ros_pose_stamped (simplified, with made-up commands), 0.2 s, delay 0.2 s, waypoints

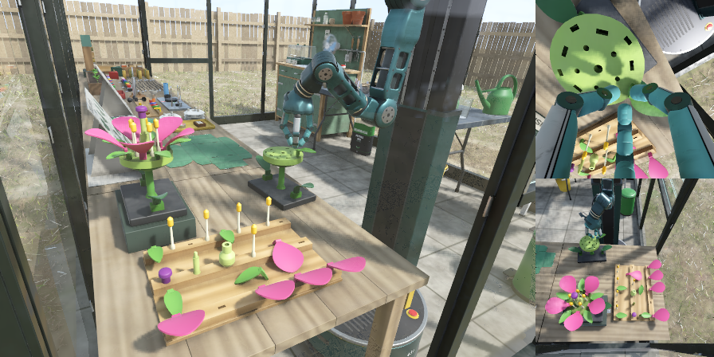R 358 -105 195, 0 0 -100, -33 95 0, 16, tips 0 -16 152, 14 8 153, -14 8 152. Base. Camera 992 646 509, -53 -74 -41, -83 56 4
pose: {position: {x: 0.3580, y: -0.1052, z: 0.1950}, orientation: {x: 0.166, y: -0.986, z: 0.001, w: 0.000}}
gripper: {position: 0.0157}
thumb: {thumb_x: 0.0000, thumb_y: -0.0155, thumb_z: 0.1525}
index: {index_x: 0.0141, index_y: 0.0081, index_z: 0.1528}
middle: {middle_x: -0.0144, middle_y: 0.0083, middle_z: 0.1524}
base: {forward: 0.0000, left: 0.0000, turn_left: 0.000}

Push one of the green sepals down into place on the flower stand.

pose: {position: {x: 0.3567, y: -0.1002, z: 0.1930}, orientation: {x: 0.166, y: -0.986, z: 0.006, w: 0.002}}
gripper: {position: 0.0018}
thumb: {thumb_x: 0.0000, thumb_y: -0.0076, thumb_z: 0.1524}
index: {index_x: 0.0069, index_y: 0.0039, index_z: 0.1528}
middle: {middle_x: -0.0084, middle_y: 0.0052, middle_z: 0.1524}
base: {forward: 0.0001, left: 0.0000, turn_left: 0.000}
